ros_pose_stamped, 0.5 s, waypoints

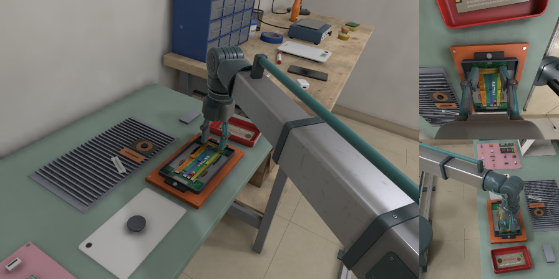R 684 -452 40, 0 0 -100, -100 0 0, 43. Camera 403 129 509, 37 -72 -58, -85 -51 10
pose: {position: {x: 0.6841, y: -0.4524, z: 0.0405}, orientation: {x: -0.707, y: 0.707, z: 0.000, w: 0.002}}
gripper: {position: 0.0428}

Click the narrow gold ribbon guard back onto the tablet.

pose: {position: {x: 0.6842, y: -0.4516, z: 0.0263}, orientation: {x: -0.707, y: 0.707, z: 0.000, w: 0.002}}
gripper: {position: 0.0330}
